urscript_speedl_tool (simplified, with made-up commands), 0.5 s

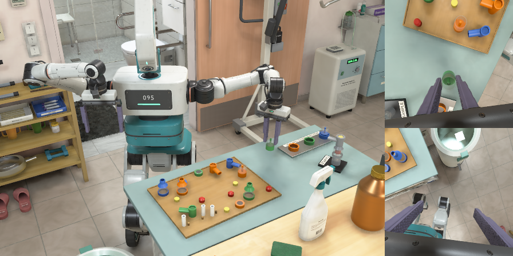R -375 805 1412, 0 100 0, -100 0 4, 128. L 319 908 1468, 0 100 0, -84 0 54, 36. Base. Camera 1030, -1 50 87, 100 2 0

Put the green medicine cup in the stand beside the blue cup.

right: speedl(in_tool([0.000, 0.000, 0.000, 0.00, 0.00, 0.00]), a=5)
right: rq_move(0)
left: speedl(in_tool([-0.213, -0.090, 0.014, 0.00, 0.00, 0.00]), a=5)
left: rq_move(194)
set_base([0.000, 0.000, 0.000])
